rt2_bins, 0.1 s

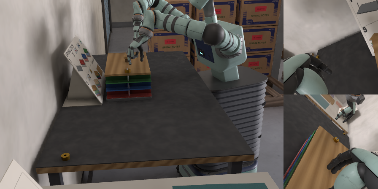R 497 -97 1046, 1 1 -100, 53 85 1, 45, tips 13 11 105, 17 68 105, 3 68 105. L 611 222 1042, 0 0 -100, -91 -42 0, 37, tips 12 -5 105, 13 -74 105, 5 -36 62. Base. Camera 988 1504 1444, -27 -88 -39, -95 31 -3

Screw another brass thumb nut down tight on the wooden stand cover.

0 128 128 128 128 128 128 113 128 128 128 128 128 128 128 128 128 128 128 128 128 128 128 136 128 128 128 128 128 128 128 128 128 129 148 118
